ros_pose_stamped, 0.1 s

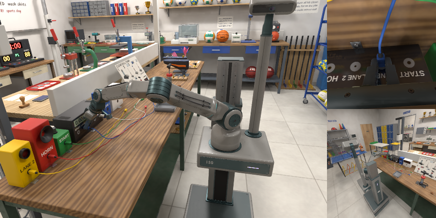R 142 -742 62, -1 -55 -84, 100 0 -1, 13. Base. Camera 1101 -26 618, -89 -25 -39, -26 97 -4
pose: {position: {x: 0.1415, y: -0.7418, z: 0.0616}, orientation: {x: 0.678, y: 0.678, z: -0.206, w: 0.199}}
gripper: {position: 0.0125}
base: {forward: 0.0000, left: 0.0000, turn_left: 0.000}

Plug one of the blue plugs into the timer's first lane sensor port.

pose: {position: {x: 0.1429, y: -0.7500, z: 0.0614}, orientation: {x: 0.672, y: 0.677, z: -0.215, w: 0.207}}
gripper: {position: 0.0000}
